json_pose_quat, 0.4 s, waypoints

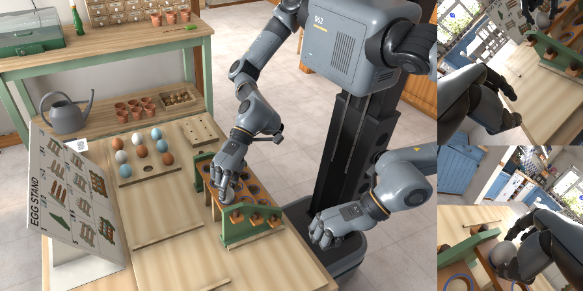R 561 150 164, 23 11 -97, 87 42 26, 23, tips 17 19 123, 26 72 125, 6 45 63, -13 42 57. L 431 389 155, 13 -3 -99, -94 32 -13, 10, tips 17 -27 123, 25 -64 125, 6 -44 75, -13 -40 66. Base. Camera 840 681 812, -34 -69 -63, -89 45 -2
{"right": {"position": [0.561, 0.150, 0.164], "rotation": [0.068, 0.525, 0.841, 0.110], "gripper": 0.023, "thumb": [0.017, 0.019, 0.123], "index": [0.026, 0.072, 0.125], "middle": [0.006, 0.045, 0.063], "ring": [-0.013, 0.042, 0.057]}, "left": {"position": [0.431, 0.389, 0.155], "rotation": [0.041, -0.579, 0.813, -0.051], "gripper": 0.010, "thumb": [0.017, -0.027, 0.123], "index": [0.025, -0.064, 0.125], "middle": [0.006, -0.044, 0.075], "ring": [-0.013, -0.040, 0.066]}, "base": [0.000, 0.000, 0.000]}

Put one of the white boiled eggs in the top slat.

{"right": {"position": [0.561, 0.150, 0.161], "rotation": [0.068, 0.526, 0.841, 0.109], "gripper": 0.027, "thumb": [0.016, 0.016, 0.123], "index": [0.026, 0.076, 0.125], "ring": [-0.013, 0.041, 0.057]}, "left": {"position": [0.431, 0.389, 0.154], "thumb": [0.018, -0.027, 0.123], "index": [0.025, -0.065, 0.125], "ring": [-0.013, -0.040, 0.067]}}
